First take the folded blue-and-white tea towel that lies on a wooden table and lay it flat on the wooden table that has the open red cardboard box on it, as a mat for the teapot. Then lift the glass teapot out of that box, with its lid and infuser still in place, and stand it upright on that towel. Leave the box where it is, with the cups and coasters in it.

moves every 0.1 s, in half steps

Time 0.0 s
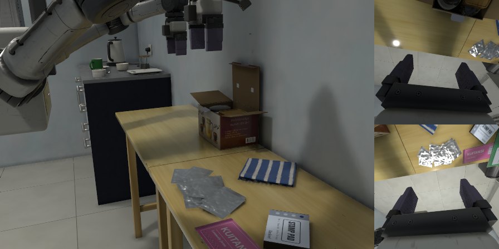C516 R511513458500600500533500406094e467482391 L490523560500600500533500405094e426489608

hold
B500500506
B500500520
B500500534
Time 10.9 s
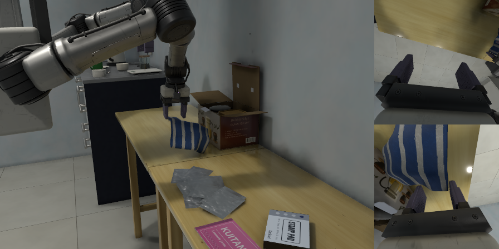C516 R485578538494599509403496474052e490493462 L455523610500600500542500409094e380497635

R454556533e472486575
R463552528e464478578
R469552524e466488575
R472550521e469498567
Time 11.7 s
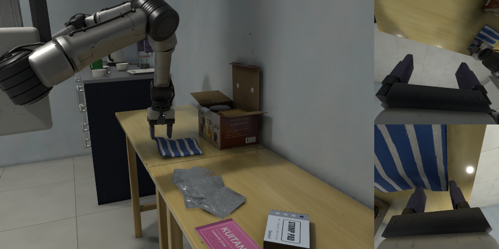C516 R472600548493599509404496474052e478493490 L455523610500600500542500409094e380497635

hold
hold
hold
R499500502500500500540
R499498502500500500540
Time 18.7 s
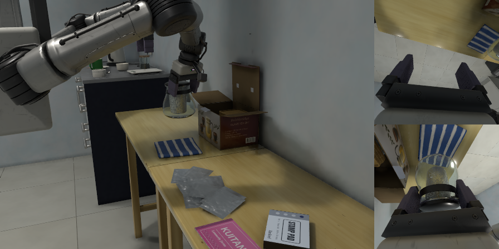C516 R493556531479594527422500437079e490489442 L455523609500600500542500409094e380497635

R485596490e516540504
R497590497e516542515
R500576500
R500556500
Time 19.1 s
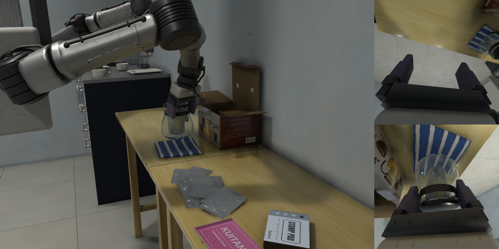C516 R492574530479594526422500437079e493497443 L455523610500600500542500409094e380496635

R501542498
R500532500
R502528501
R502518501
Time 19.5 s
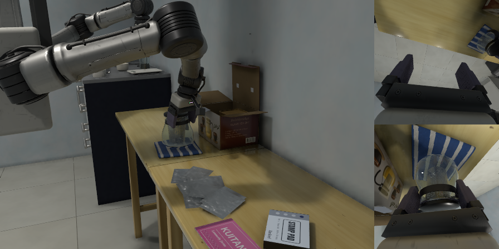C516 R492581530479594527422500437079e495501445 L455523610500600500542500409094e380497635

R500506500
hold
hold
R500502500500498500515
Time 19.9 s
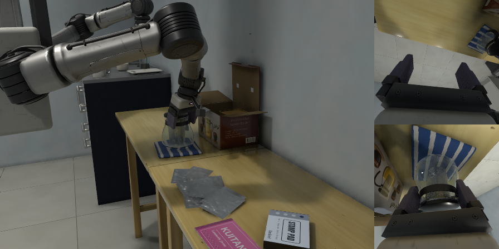C516 R492581530478594527422500437079e495502445 L455523610500600500542500409094e380497635

hold
hold
hold
hold
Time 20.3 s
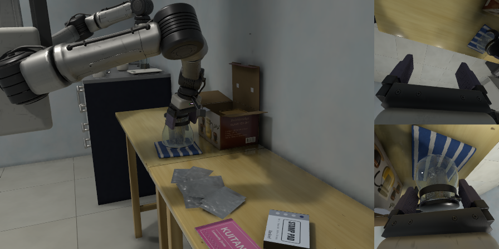C516 R492582530478594527423500437093e495502445 L455523610500600500542500409094e380497635

hold
hold
R504484495
R508464490
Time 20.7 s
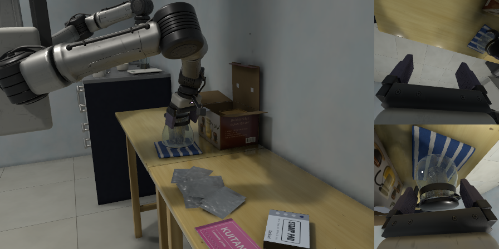C516 R493581530478594527423500437094e495502444 L455523610500600500542500409094e380497635

R512448487e491470479
R512444486
R512438486
R510430487
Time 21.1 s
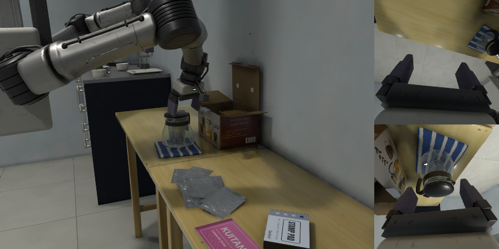C516 R495567527478594527423500437094e493496439 L455523610500600500542500409094e380497635

R509424488
R509424488
R508436490e488470487
R507452494
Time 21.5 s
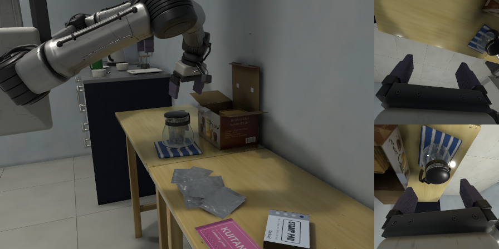C516 R497553524478594527423500437094e491490435 L455523610500600500542500409094e380497635

R503474497
hold
hold
hold
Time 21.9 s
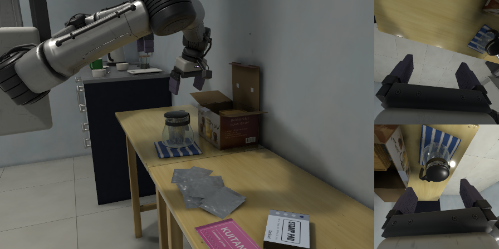C516 R497550524478594527423500437094e490488434 L455523610500600500542500409094e380497635

hold
hold
hold
hold
